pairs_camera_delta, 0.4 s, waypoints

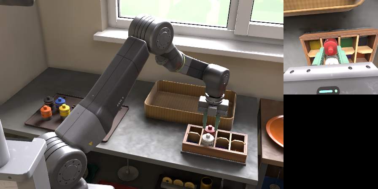R 274 126 1289, 0 86 51, 96 15 -25, 34. Base. Camera 858, 0 -86 -51

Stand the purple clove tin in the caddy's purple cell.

position x=-10 y=-23 z=-9 | base forward=+0 left=+0 turn_left=+0.0
